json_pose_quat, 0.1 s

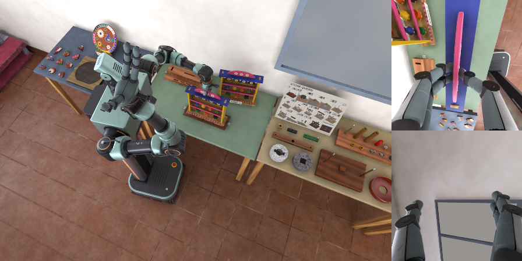R 321 -257 2090, 22 -31 93, 15 95 28, 126, tips 0 -75 146, 12 74 147, -12 74 147. L 381 424 1095, 3 11 -99, -15 -98 -11, 2, tips 0 9 145, 12 -10 146, -12 -10 146. Base. Camera 591 -562 2553, -13 42 -90, 97 25 -3
{"right": {"position": [0.321, -0.257, 2.090], "rotation": [0.980, 0.149, 0.122, -0.058], "gripper": 0.126, "thumb": [0.000, -0.075, 0.146], "index": [0.012, 0.074, 0.147], "middle": [-0.012, 0.074, 0.147]}, "left": {"position": [0.381, 0.424, 1.095], "rotation": [0.055, -0.995, 0.077, -0.012], "gripper": 0.002, "thumb": [0.000, 0.009, 0.145], "index": [0.012, -0.010, 0.146], "middle": [-0.012, -0.010, 0.146]}, "base": [0.000, 0.000, 0.000]}

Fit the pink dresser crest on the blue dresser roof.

{"right": {"position": [0.320, -0.257, 2.090]}, "left": {"position": [0.381, 0.424, 1.088], "rotation": [0.056, -0.995, 0.076, -0.012], "gripper": 0.000, "thumb": [0.000, -0.012, 0.133], "index": [0.012, 0.009, 0.137], "middle": [-0.012, 0.009, 0.137]}}
